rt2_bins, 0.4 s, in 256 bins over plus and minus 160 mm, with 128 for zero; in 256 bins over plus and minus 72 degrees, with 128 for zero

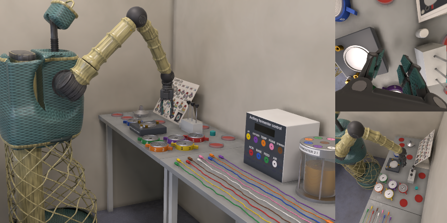R 727 -81 123, 0 0 -100, 80 -60 -1, 46. Base. Camera -618 -2487 780, 48 85 -23, 87 -49 2

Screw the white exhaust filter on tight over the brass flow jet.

0 162 136 129 129 128 98 149 128 128 128
